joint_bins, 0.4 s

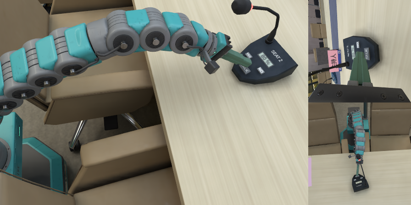R joints -18 16 8 6 -26 16 -75, 930 2 816, 84 -15 -53, -52 6 -85, 0. Torso joints 207. Camera 573 -424 1461, 10 47 -87, 98 -20 1

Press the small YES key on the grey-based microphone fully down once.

127 137 123 114 141 138 122 1 128
